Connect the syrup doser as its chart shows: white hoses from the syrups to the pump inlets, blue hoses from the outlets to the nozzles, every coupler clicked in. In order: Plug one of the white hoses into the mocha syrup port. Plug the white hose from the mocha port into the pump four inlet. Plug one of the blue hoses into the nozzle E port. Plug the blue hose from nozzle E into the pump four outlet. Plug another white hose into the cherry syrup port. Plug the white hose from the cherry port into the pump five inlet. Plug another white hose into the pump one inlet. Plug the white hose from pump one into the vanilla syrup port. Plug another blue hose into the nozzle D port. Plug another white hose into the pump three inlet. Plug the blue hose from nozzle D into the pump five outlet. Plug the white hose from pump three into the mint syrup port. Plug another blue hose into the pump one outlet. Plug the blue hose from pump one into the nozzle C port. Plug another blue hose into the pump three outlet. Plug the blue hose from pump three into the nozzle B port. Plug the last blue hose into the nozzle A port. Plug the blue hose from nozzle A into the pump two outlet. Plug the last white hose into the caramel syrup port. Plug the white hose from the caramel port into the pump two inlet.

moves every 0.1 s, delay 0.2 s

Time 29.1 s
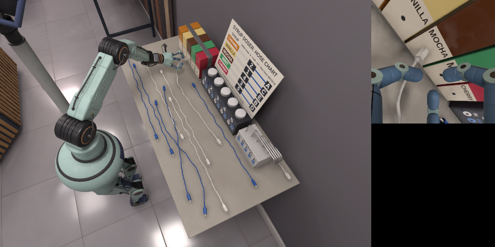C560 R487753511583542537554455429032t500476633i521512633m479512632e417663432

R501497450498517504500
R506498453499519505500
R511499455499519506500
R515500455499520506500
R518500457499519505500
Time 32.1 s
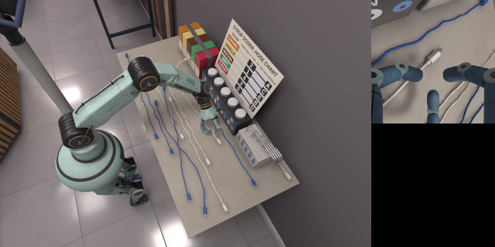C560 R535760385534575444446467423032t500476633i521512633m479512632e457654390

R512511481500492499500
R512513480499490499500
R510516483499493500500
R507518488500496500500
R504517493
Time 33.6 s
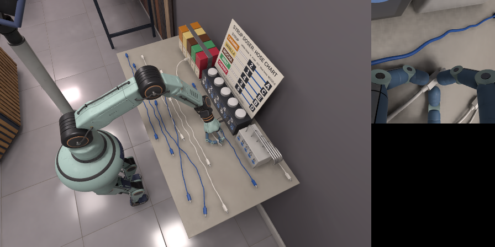C560 R542771374542575449457467416015t500484631i513508632m486510632e462659384

R499500500m503495498
R499495500
R500489500t500504498
R500482500t500503499i500500501m502496499
R500479500t500502499i502501501m501497499
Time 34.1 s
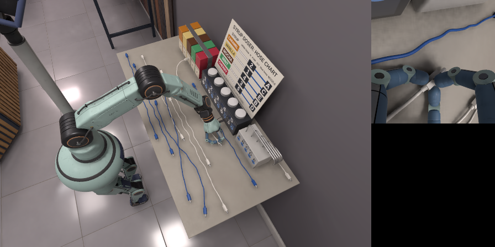C560 R542771374542575449457467416012t500484632i509505630m487509632e462659384

R500480500
R500482500
R500488500
hold
hold
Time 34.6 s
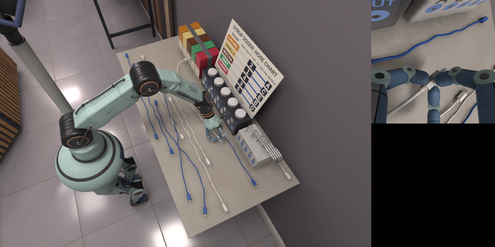C560 R542761375542575449457467416013t500485632i511506631m486509632e459652383

hold
R491492502500496500500i499500500m503496499
R483484505500492500500i499499500m503496498
R481481505499487499500
R482484505499483499500
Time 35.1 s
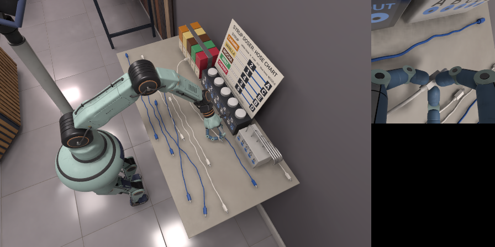C560 R540759375543575450459467415013t500485632i511506631m486509632e457649383

R484486504500481500500t500503498i499500499
R485487503500481500500i498499499m504496497
R485487503499481500500t500504497i498499498m505495496
R486488504499481500500t500505497i497498498
R487488506500480499500m506494495
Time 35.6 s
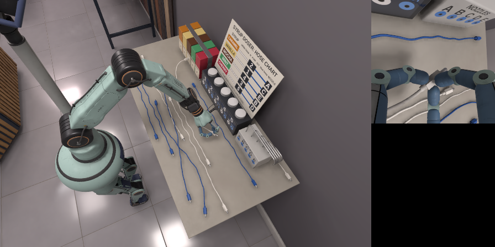C560 R532750378558574465486467407012t500484632i510505630m487509633e447634379

R487488507500480499500t500506496m507493494
R488489508500481500500
R490491511500481500500
R492493513500480499500t500505497i500500501
R495494515499480499500i501501502m506494495
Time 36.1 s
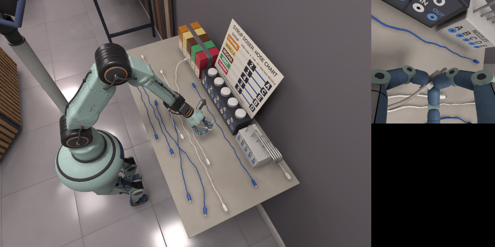C560 R525743382568573487519466408010t500485632i507504629m487509633e438624373

R497497516499480500500i501500501m506493494
R500499517500480499500i501501501m506494495
R502501517500480499500i500500501m506493494
R504503518500480499500t500506496i499499500m507492494
R506506521500480499500
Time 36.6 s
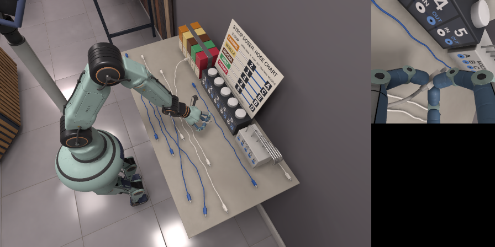C560 R522741390569572512551464421011t500485632i508504629m487509633e436622369

R509510524500482499500
R514521530500487500500
R520532533500493500500
R523535528i500500501m506493494
R522534521i500499500m507492493
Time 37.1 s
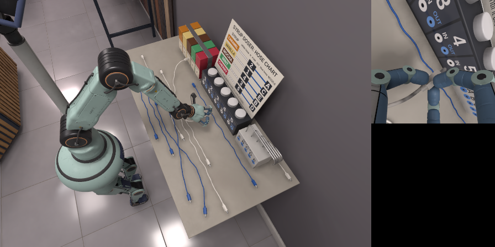C560 R526746404562571533572464441011t500485632i508504629m487509633e443627371

R518527513500500499500
R513519507
R507510503
R502503501t500505496i501500501m506492494
Rt500504497i502501502m505493495
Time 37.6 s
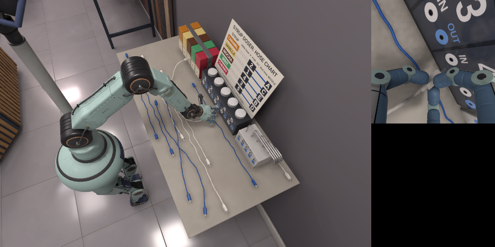C560 R536762414562571534573463443011t500485632i508504630m487509633e455643378

hold
R501500500t500505497
R502499502501500498500i500499500
R504499504502501497500m506493494
R505499505502501497500i499499499
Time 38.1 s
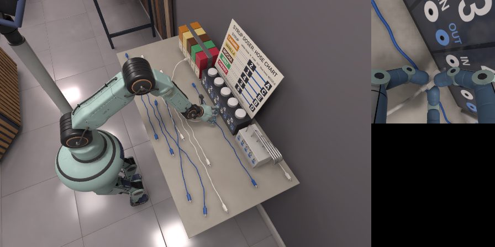C560 R537762414562571534573463443012t500484632i509505631m487508633e455644378

R506498505502501497500
R505500503
R504502501500500499500
R504502500
R504501500501500499500
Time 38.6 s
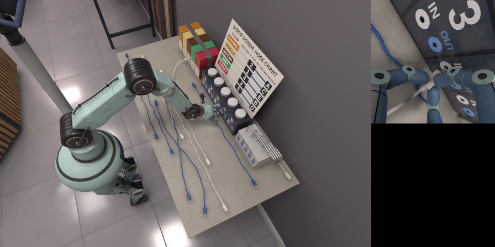C560 R539762417566566535571462441012t500484632i509504630m487508632e456645379

R503500500502500496500
R501498501503500492500
R501496501504500490500
R501496501504500490500i499500499m504494496
R502497501504500491500t500504498i500501500m505495497
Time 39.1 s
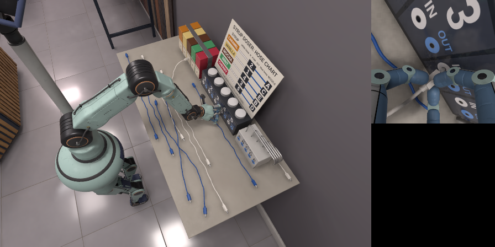C560 R541762417570561537568459440011t500484632i509504630m486508632e457647379

R503498501503500492500t500505497i499500499m506495496
R505499501502500494500t500506496i498500499m508495495
R505499502502500496500t500507496i497499498m509494494
Rt500507495i497498498m510494493
Rt500508495i497498498m511493493
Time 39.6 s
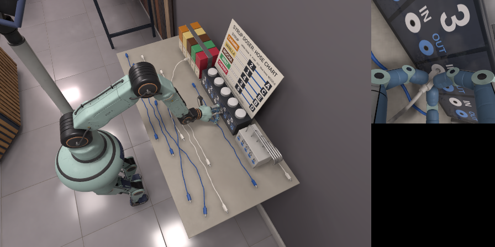C560 R541760417578548540562453437012t500484633i508504629m485507633e459651380

hold
hold
R502500501
R503501501
R504501501
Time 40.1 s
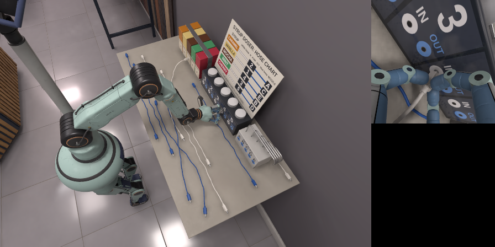C560 R542760417578547541561453436009t500485632i504502627m486508632e460651380

R504501502
hold
R504500502
hold
hold
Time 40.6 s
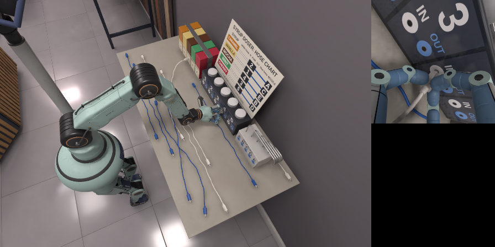C560 R542761417578547541561453436008t500485632i504502627m486508632e460652380

R505500502
R506500503
R506500503
R506499503
R506499503
hold
Ri501500501m511494493
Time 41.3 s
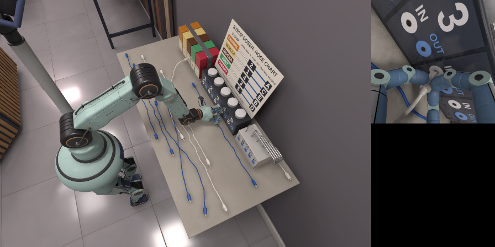C560 R543760417578547541561453436008t500485632i504502626m486508632e460652380

hold
Rt500506497m508495495
R504500502t500502499i499500500m503498499
R502500501t500499500i500500499m499500500
R501500501t500497500i501501499m498501500
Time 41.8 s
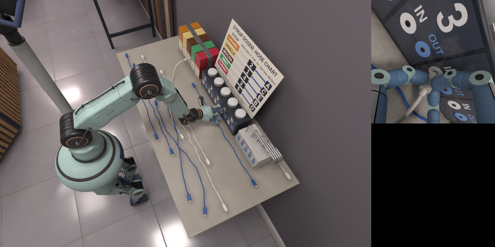C560 R543760418578547541561453436009t500485632i505503627m486509632e460652380

R499501500t500498500i502501500
R494502498502502499500
R489503496503504498500
R488504496503505498500m499499500
R491503497503505498500t500505501i505503506m499500501
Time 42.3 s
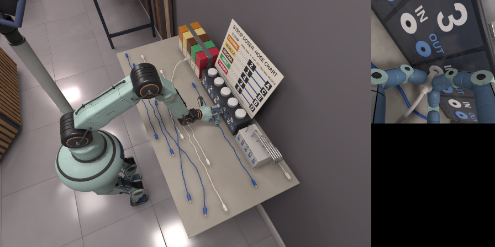C560 R542761417580545540559454434013t500482632i506503626m484510632e460652380

Ri506503506
R500500500t500505501i505503505
Rt500503498i498499499m505497497
R502498501t500509493i488493492m515491490
R504498502t500515488i481489484m522487482
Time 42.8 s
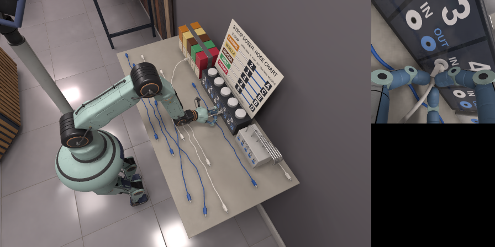C560 R539762416583542537555454430013t500487633i510505631m483510633e460653382

R505498502i482490485
R508498503t500513491i485492488m517491487
R511499504t500512492i487493490m516491488
R514498506t500511493i489493493m515492490
R515497507t500510494i490494494m514493491
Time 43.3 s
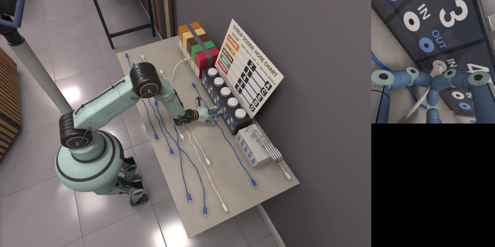C560 R540761416582543537555455430003t500490631i504503627m488506630e460653382

R515497506t500510494i491495495m513494492
R513498505t500509495i492495496
R513500505i493496496m512494492
R513502505
R512503505t500510495i492495496m513494492
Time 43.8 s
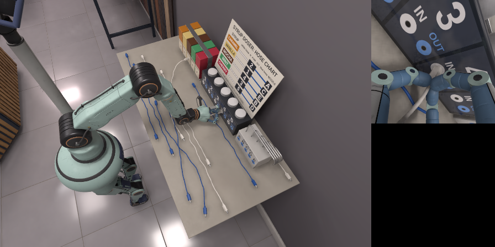C560 R541760417582543537555455430003t500489631i504502627m487506630e460653382

R511503504t500511495i491495496m514493491
R506502502t500511494i490494495m515493490
R501501500
R498501498
R496501497t500510494i492495495m513493491
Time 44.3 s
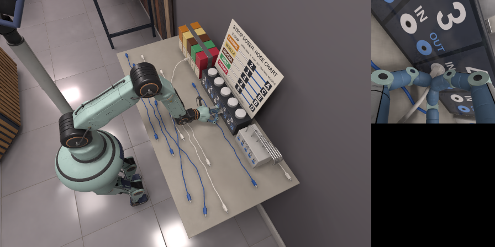C560 R541761417583542537555455430003t500489631i504503627m488506631e460653382

R496501498t500509495i493495496m511494492
Rt500507496i494496497m509495494
Rt500506496i496497498m506496495
R499500499t500505497i497498499m505497497
Rt500504497i498499499m504497497
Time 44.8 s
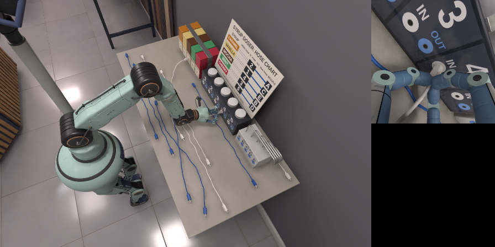C560 R540761416583542537555454430002t500490633i504503630m489507632e460653382

Rt500500498i502501500m501499498
R500499500t500492501i510506502m494502500
R497493498t500487500i516509502m490505500
R494487495t500487501m490505501
R489483485t500493499i509505501
R487482475501501500500
R486486466506505502500
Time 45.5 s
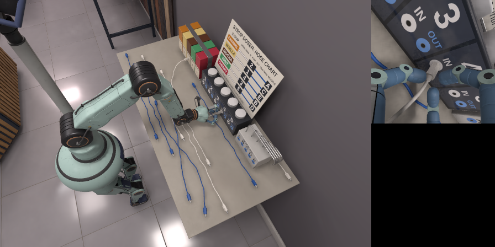C560 R538758415583542537555454430025t500479633i517510632m482510632e458650381

R486492463510509503500
R489496467512512503500
R494498474512513503500
R497499479513513504500
R499499480513513504500
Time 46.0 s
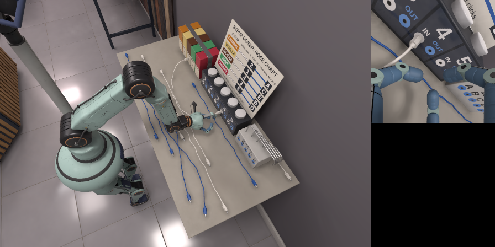C560 R532752398585541533547466419031t500476632i520512632m479512632e456642372

R500499481513513503500
R501500482513513502500
R503500482513514502500
R505500482514514503500
R506499482514513503500
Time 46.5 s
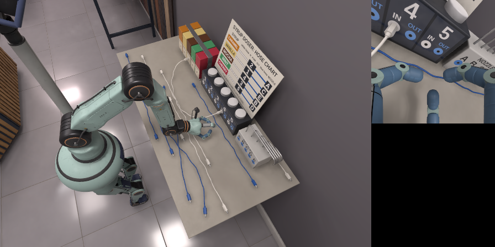C560 R531751387589540522528490404031t500476632i520512632m479512632e456641370

R506499483513513502500
R507500484513513502500
R509501484513513502500
R510500484513514502500
R509500484513513502500
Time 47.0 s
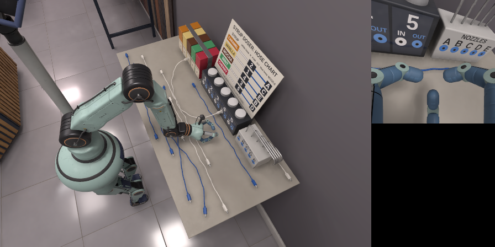C560 R535751377591541510503516401031t500476632i520512632m479512632e456641368

R509500484514513502500
R510500484513513502500
R510500485513514502500
R510500485513514502500
R509500485513514502500
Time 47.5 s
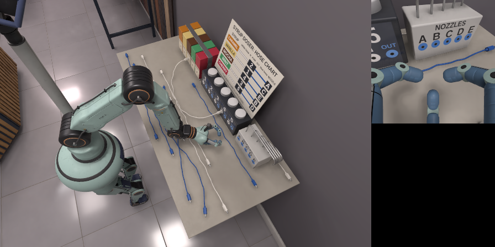C560 R540751368590544498478540411031t500476632i520512632m479512632e457641366

R509500485513513502500
R509500485513513502500
R510499485512514502500
R510499485512514502500
R509500485512514502500
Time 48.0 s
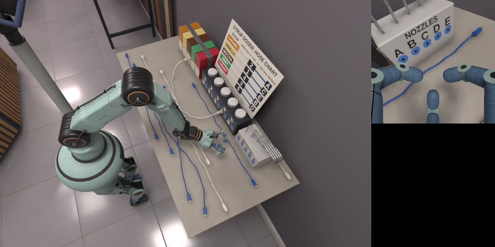C560 R545752360586550487456558432031t500476632i520512632m479512632e457641364

R509500485513514502500
R509500485513514501500
R510500486512514501500
R509500486511514502500
R509500486511514502500
